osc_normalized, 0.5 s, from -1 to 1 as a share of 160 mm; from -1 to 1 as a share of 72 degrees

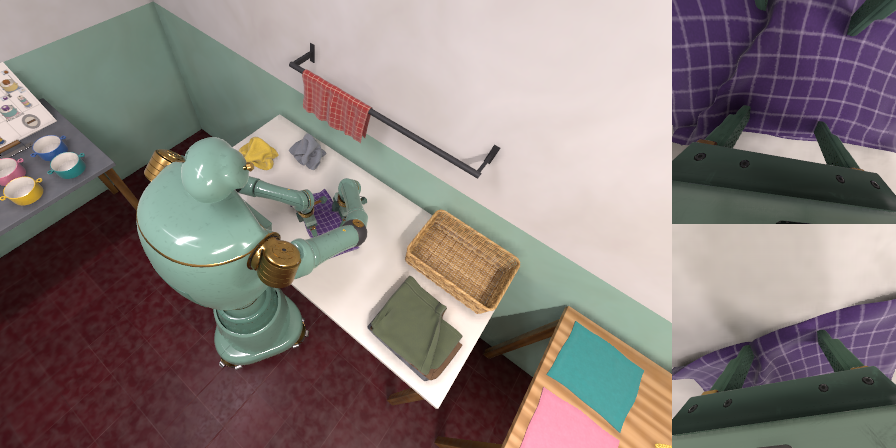R 510 -110 16, -14 9 -99, -51 -86 -1, 90. L 401 -44 15, 14 -8 -99, -51 -86 0, 90. Base. Camera -155 -552 1288, 43 29 -86, 64 -77 6

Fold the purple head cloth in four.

[-0.001, -0.005, -0.024, 0.000, 0.000, 0.000, -0.63, 0.000, 0.000, -0.007, 0.000, 0.000, 0.000, -0.64, 0.000, 0.000, 0.000]
